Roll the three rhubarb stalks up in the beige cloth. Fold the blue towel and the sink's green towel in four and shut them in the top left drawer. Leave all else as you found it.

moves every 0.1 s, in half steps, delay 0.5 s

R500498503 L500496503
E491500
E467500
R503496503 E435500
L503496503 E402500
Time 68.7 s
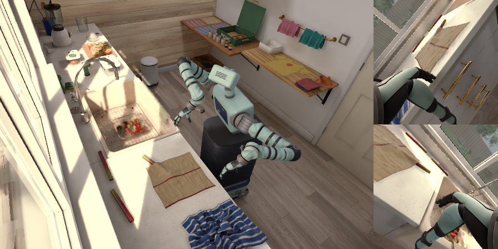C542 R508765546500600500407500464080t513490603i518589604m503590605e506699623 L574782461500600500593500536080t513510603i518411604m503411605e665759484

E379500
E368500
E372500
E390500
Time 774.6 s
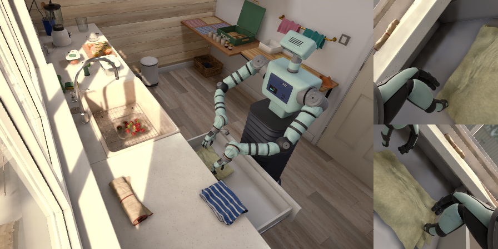C542 R554810541501600501416501445035t512516604i518563606m504564606e578746627 L567809489516598506592483535037t513485604i518436605m503436605e657753492

R509474496497498505500 L525468500495500513500
R505484498 L515482502498500508500
hold
hold
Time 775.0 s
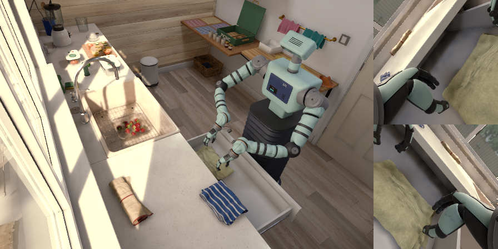C542 R556802540496600497417495444039t512513604i518565606m504566606e576744628 L574800489503600501593497536039t513487604i518435605m503435605e670757486

hold
R502498501
L502496501
hold
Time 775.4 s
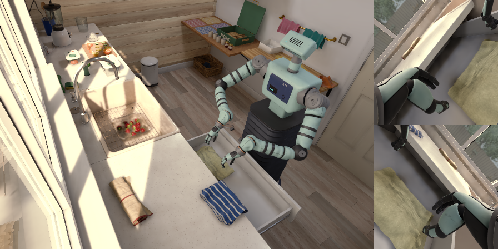C542 R557798538493600495418492443040t512513604i518565606m504566606e576744628 L578795489494600498593506536039t513487604i518435605m503435605e675758485

R503498502
hold
R502498501
hold
hold
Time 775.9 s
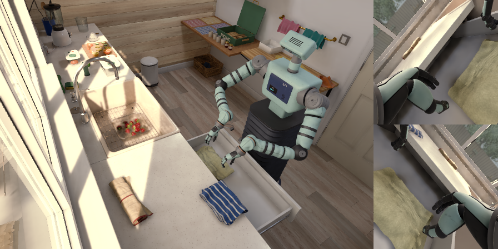C542 R557798538493600495418492443040t512513604i518565606m504566606e576744628 L578795489494600498593506536039t513487604i518435605m503435605e675758485

R497486501494498506500t500495500i500505500m500505500 L499488506496502507500t500506500i500494500m500494500
R495474502490496513500t500490500i500510500m500510500 L494478510494504515500t500510500i500490500m500490500
R493468505489496517500 L492472514494504519500
R493466505487494516500 L493468517492504523500
R493464505486494517500 L490468517491504525500t500503500
R491466504484494521500e496494520 L489470519490504526500
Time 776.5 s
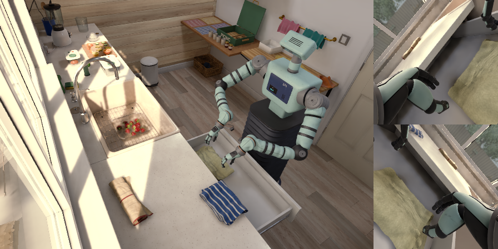C542 R557798538493600495419491443040t512513604i518565606m504566606e576744629 L578795489494600498593507536039t513487604i518435605m503434605e676758485

R490470501484494521500 L489474519492506527500
R488474500484494521500t500497500i500502500m500502500 L487478520492506527500t500502500i500498500m500498500
R487478499481494522500i500503500 L484484521491504529500t500502500i500497500m500497500
R485484498479494525500m500502500 L484488525491504532500t500502500
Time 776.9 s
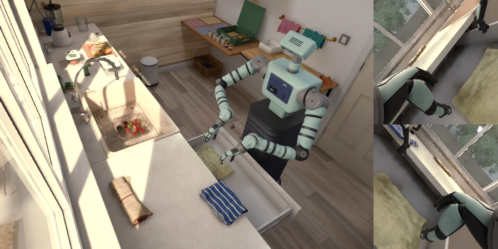C542 R555791539481597485423476441058t512504604i518575606m504575606e575744634 L575789492478597492592523532058t513496604i518425605m503425605e679760486

R485488498476494526500 L483492527490504534500
R486490497476494526500 L482494529490506535500
R486490497477494524500e512514507 L483494527491506532500
R489492496482494520500 L487494520493504526500
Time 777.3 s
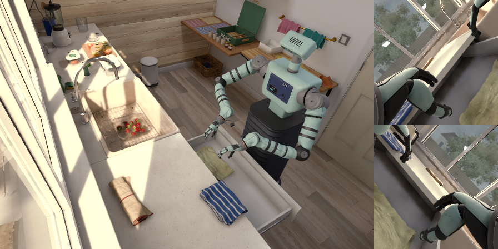C542 R551785538467590472431457442061t512503604i518576606m504576606e576744639 L571783496458590487586544526061t513498604i518424605m503424605e681763489

R494494499489496512500 L494496510
L500498504500500504500
hold
hold
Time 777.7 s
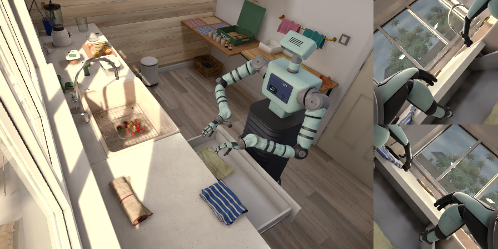C542 R547782537453576456444436448064t512501604i518578606m503578606e579748642 L566782502437576483573565519064t513499604i518422605m503422605e684769499

hold
hold
B500502500
B501509500
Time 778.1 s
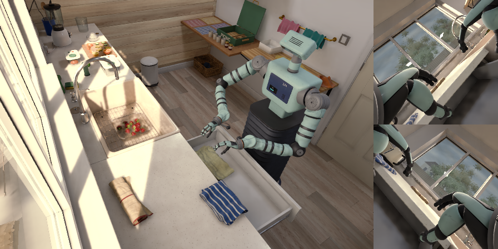C542 R546782536449570450450428452064t512501604i518578606m503578606e580749642 L564781504430569483567572517064t513499604i518422605m503422605e684771503

L503496499 B501520500
B502531500
B503539501
B504547501
B504554501
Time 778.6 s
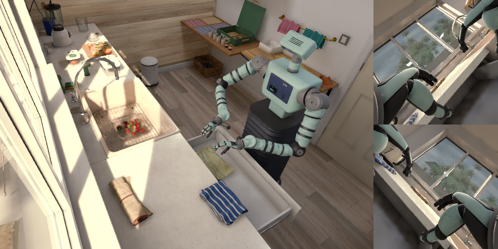C542 R546781536449569449450428452064t512501604i518578606m503578606e580749640 L565781503430569483567572517064t513499604i518422605m503422605e684771501

B505560501
B505563501
B505565500
B505565500
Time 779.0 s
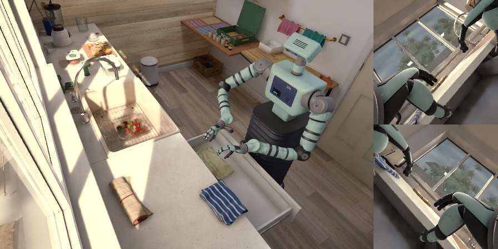C542 R552781522449570449450428452064t512501604i518578606m503578606e587749625 L571781489430569482567572517064t513499604i518422605m503422605e692771486

B505564501
B504561501
B504556501
B504549501
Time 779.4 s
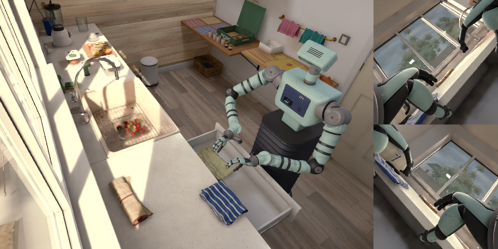C542 R563782497449570449450428452064t512501604i518578606m503578606e599749600 L582781465430569482567572518064t513499604i518422605m503422605e703771461

B504542500
B503534500
B502524500
B501513500
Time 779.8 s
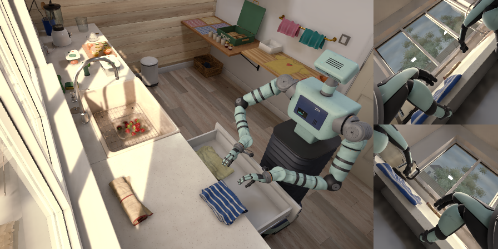C542 R576781471449570450450428451064t512501604i518578606m503578606e610749575 L595781438430569482567572518064t513499604i518422605m503422605e715771436

hold
hold
hold
hold
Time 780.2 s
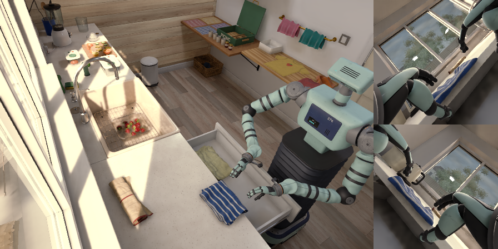C542 R583781455449570450450428451064t512501604i518578606m503578606e617749561 L602781422430569482567572518064t513499604i518422605m503422605e722771422

hold
R487496490t500502500i500499500m500499500 L488498489t500498500i500502500m500502500
R470496488t500503501 L470496483t500495500i500503500
R459498486500502500500t501510500i499495500m500497499 L459498484500502500500t500489500i500507500m500504500
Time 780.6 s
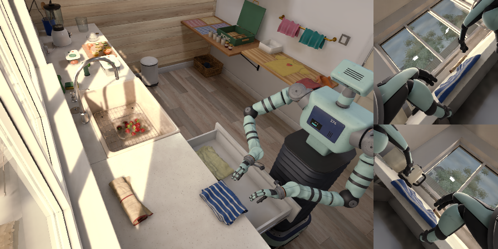C542 R584781454449570449450428452064t512501604i518578606m503578606e617749560 L603781422430569482567572518064t513499604i518422605m503422605e722771421

R456496484t500502500i499500500m500500499 L455498482t500499500i500501500m500501500
R459496484t501508500i500496500m500498500e488484473 L458498481
R463496484502500501500t500496500i500501500m500500501 L464498482
R469502485 L470502483
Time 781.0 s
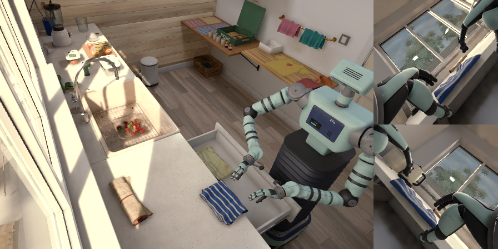C542 R581781453449569449450428451063t512501604i518578606m503578606e616748558 L601781420430569482567572518063t513499604i518423605m503423605e719770421

R476508486i500501500 L477508484
R483514490 L483514490
R488518493 L488518493
R493518496 L495518497
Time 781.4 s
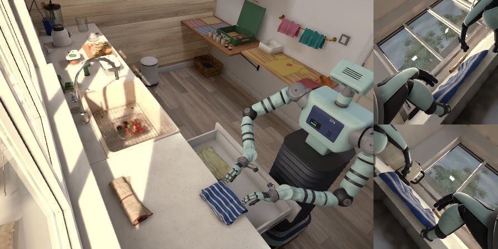C542 R571781449449570450450428452055t513508605i517575606m504576605e614745552 L590782416430569483567572517058t513495604i518425605m503424605e710767420

R498518499 L501516498
R502518501 L502518501
R502516501 L502518501
R502516501 L502514501
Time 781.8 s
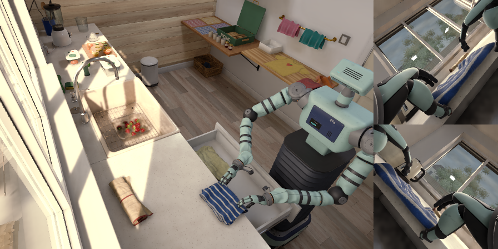C542 R566785446448570450450428451059t513504605i518576606m504576606e615746547 L585785412430569483567572517059t512496604i518425605m503424605e705766423

R502514501 L502512501
R502510501 L502510501
R503504502 L504506500
R506500501e497498498 L506502501
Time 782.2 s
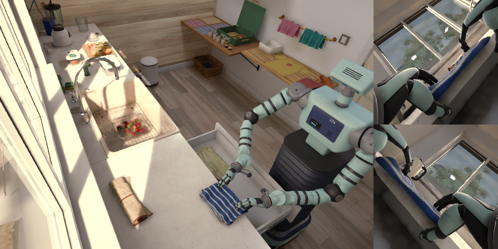C542 R565789446448570450450428451059t513503605i518575606m504576606e617748545 L584790412430569483567572517059t512496604i518425605m503424605e704767428

R508500502m500499499e497498501 L507502504m500503500
R512500507m500498499e501502507 L510502506i500503500
R516498509i500498500e502504513 L515500506i500504501m500505501
R516498509i500497500e501504510 L515500506
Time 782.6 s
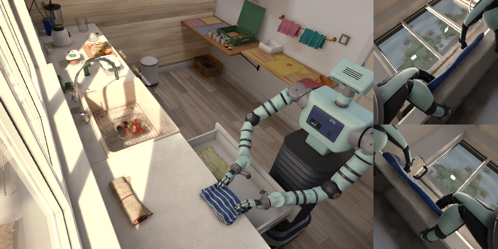C542 R565792446448570450450428451060t513503605i518576606m503577606e618749544 L584792412430569483567572517061t512496604i518423605m503422605e703768431

R514498508m500497500 L512500507i500505501m501506501
Ri500497500 L509500505m501507500
Ri500497500m500497500 Li500505500
L503502499m500507500
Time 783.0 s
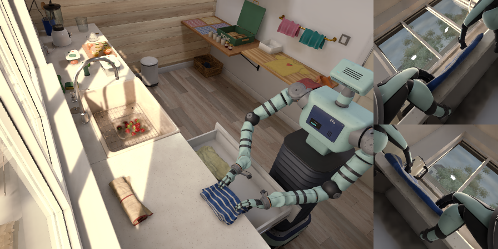C542 R567793447448570450450428451061t513503605i518578605m503577605e618750546 L586793413430569483567572517062t512496604i518422605m503421605e705769431

Li500505500
Ri500497500
R502498501499500502500t500499500 L500498500499500502500t500501500m500506499
R498492499494500506500 L497490498498500508500m500506499
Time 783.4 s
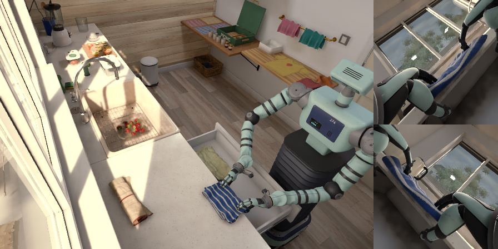C542 R569792448448569450450428451060t513503605i518576605m503576605e618750548 L588792414430569483567573517061t512496604i518423605m504423606e707770431

R498490499491500508500 L497492498497500510500
R500492500i501500500m500500501 Li500500501e496502516
Ri500502500m500502500 L503498502i500497500m500498500e505496475
Rm500502500 L504496500i500496500e504492456
Lm500497500e503486446
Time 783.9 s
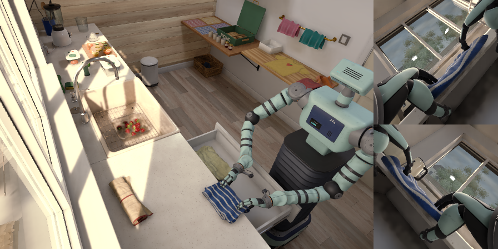C542 R569792448447567449452426453059t513503605i518575605m503575605e618751548 L587792414427567482565575516058t512497604i518427605m504426605e706770434

Le499480440
R500494500499500502500i500501500m500501500 L501494498501500503500t500501500m500497501e496480450
R500488500493500508500 L498490499500500509500e493486475
R497486496492500509500 L496486500497500510500t501500500m500499500e490492494
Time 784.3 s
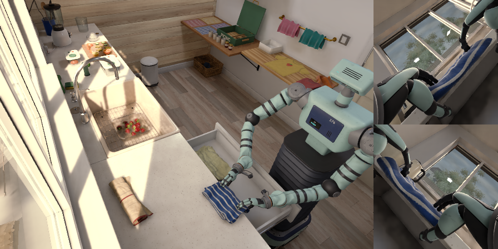C542 R568791447445565447453424455060t513502605i518575605m503575605e619751547 L587792414426565481563576516059t512497604i518425606m504427605e706770432

R492488493 L488486500499502506500t501500500e485492498
R490490490t500501500i500498500m500499500 L485490498t500498500e479490497
R487492486t500506500i500495500m500497500 L484490496t500499500i500501500m500501500
R492490491t500503500m500495500 L489490496t500495500i500504500m500505500
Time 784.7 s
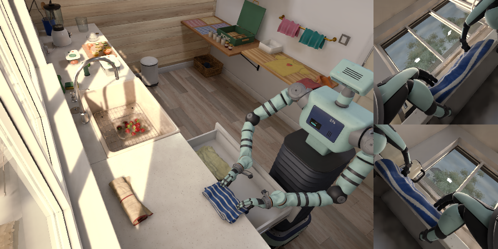C542 R568790447444562446455422456061t513502605i518576605m503576605e619752547 L587791413424562481560578516061t512498604i518424606m504423605e706766423

R498488499t500503500 L498488499
R505486503t500503500i500494500m500495500 L506486501t500495500i500508500m500505500
R506486506m500495500 L508484502t500495500i500504500m500505500
R504488505t500508500i500495500m500495500 L507486504t500495500i500504500m500505500
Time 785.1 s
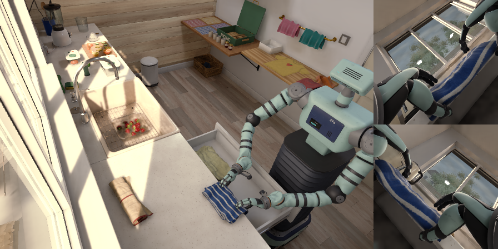C542 R565789445443560445457420458059t513503605i518575605m503576605e619751544 L583789413422560481558580515060t513497604i518424606m504424605e703765422

R504490505t500503500i500495500m500495500 L505488503t500495500i500504500m500505500
R505490503t500507500i500495500m500495500 L506490501t500492500i500506500m500505500
R505488503t500504500i500495500m500495500 L506490501t500496500m500505500
R504490505i500495500m500495500 L506490501t500496500i500506500m500505500
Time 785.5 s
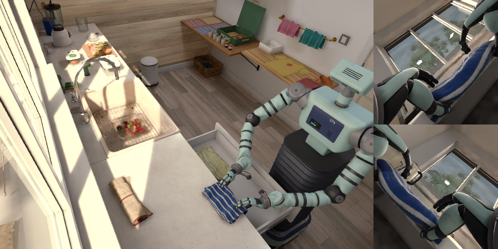C542 R565787445443560445457420458049t513507605i518568605m504570605e618750545 L583787413422560481558580515049t513492604i518431606m504429605e703765422

Rt500504500i500497500m500496500 Lt499496500i500505500m500505500
Rt500502500i500501500m500499500
Rt500506499i500497500m500498500 Lt500499500m500501500
Rt500502499i500499500m500499500 Lt501492498i500507498m500503499
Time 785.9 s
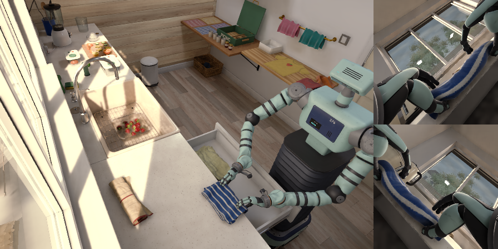C542 R566785445443561445457420458037t513513605i518563605m504564605e618750546 L584785413422560481558580515037t513486604i518436606m504436605e704766423

Ri500499500 L503494502t501484496i500512497m500505499
R503494502t500507499i500496499m500497499 Lt502480495i500514496m500507498
R503492502t501515497i500491498m500495499 L504492500i500511497m500506498
R503494502t501520495i500488497m500493498 L504492500t501489497i499508498m500506499
R503494502t501517495i500490497m500494498 L504492500
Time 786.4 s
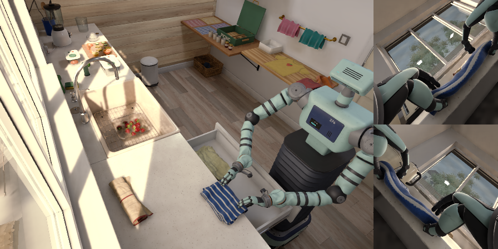C542 R566785446443560445457420458030t513518605i518560605m504560605e618750547 L584785413422560481558580515030t513483604i518441606m504440605e705766423

R503492502t501511496i500493498m500494499 L504492500t500491497i499507498m500504500
R503492502t501507498i500494499 Lt501490496i500509497m500504499
Rm500496500 L503494502m500504499
Rt501507498i499493498m500496499 Lt500491497i500509498
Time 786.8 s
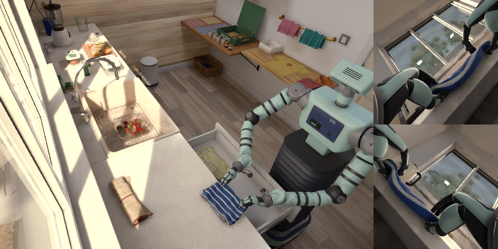C542 R566784446443561445457420458016t513527603i518554604m504557604e618750547 L584784413422560481558580515005t514467601i518452603m504447603e705766422

Rt501509497i499492497m500496499 Lt500493498i500507498m500502500
Ri499491497m500495499 Lt500489496i499510497m500504499
R503498502t501510496 Lt501487495i499511496m500505499
Ri500490497 L504498500
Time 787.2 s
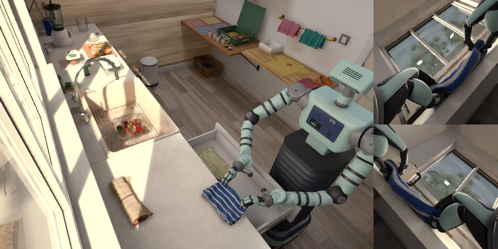C542 R567784446443560445457420458002t514536601i518549603m504551603e618750548 L585784413422560481558580515003t514467602i517452604m504450603e706766422

R503496504t501511496m500495499 Lt501486495i500511496
Rm500495498 L504496500i500512496m500504499
Rt501512495i499490496 Lt501485494
R503498502t501513495i499489496m501495498 L503496502i499512495m500505498
Lt500484494i499513495
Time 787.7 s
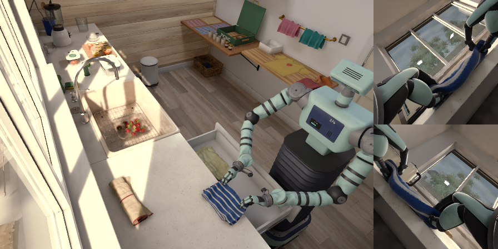C542 R567784446443560445457420458001t514535602i517549604m503549604e618750548 L585784413422560481558580515002t514468602i517453604m504452604e706766422

hold
Rm500494498 Lm501505498
Ri499488495 Lt500483493
Rt501514494
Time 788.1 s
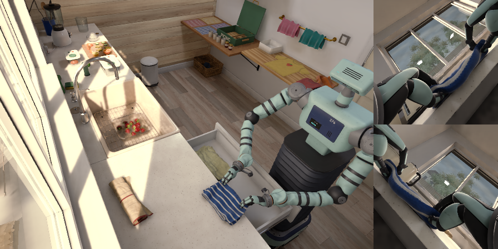C542 R567784446443560445457420458001t514535602i518548604m503548604e618750549 L585784413422560481558580515002t514468603i518454605m503453604e706766422

Lt500482493m500506498
hold
Li497513494
Li497514494
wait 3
R505482503506500494500 L506482501502498492500
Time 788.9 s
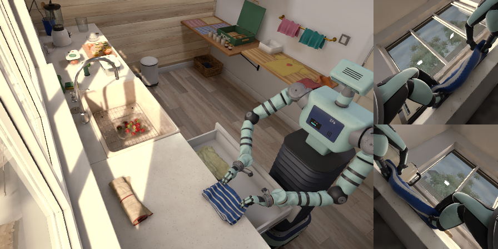C542 R567784447443560445457420458000t514535602i516548605m504548605e618750549 L585784413422560481558580515002t515469604i519454605m504454605e706766422

R509468505512500486500 L510466503504500484500
R512460507514500483500e470460517 L513460505506502478500
R514456508516500479500 L516458509508502474500
R517456507519498479500 L517460510510502471500
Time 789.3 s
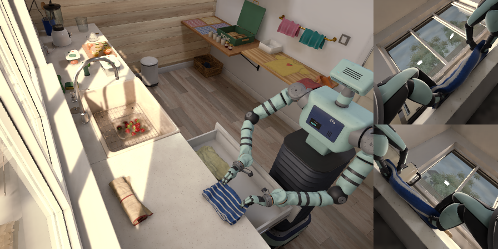C542 R567784447443560445457420458000t514535602i516548605m504547605e618750549 L585784413422560482558580515002t513468604i514454605m504454605e706766422

R518458508519498479500 L516460509510502471500
R517460510519498479500 L517458510509502473500t502481492
R517460510519498479500 L519458511510502471500
R521462512518500476500 L521460512511502472500
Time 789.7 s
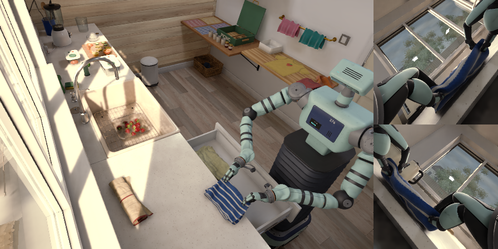C542 R569777448451573452447431450000t514535602i516548605m504547605e612742553 L588776414432572484570569518002t513468604i514454605m504454605e706759409

R523464513518500476500 L523464513511502472500
R525470512517498478500e481442496 L524470514510502474500
R527478513516498479500 L524478514508500477500
R528490516514500483500 L526488515507500479500
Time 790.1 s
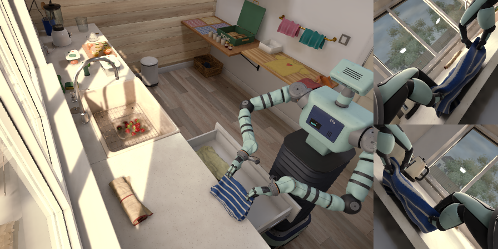C542 R573769450464586463439448440000t514535603i516548604m504547605e605730554 L592769417450586490583551521001t513469604i514454605m504455605e703749399

R530498517511500485500 L530498517506500481500
R531504518510500487500 L533504519506500485500
R535508520511500488500 L535506520505500487500
R537510521511500488500 L537510521505500487500
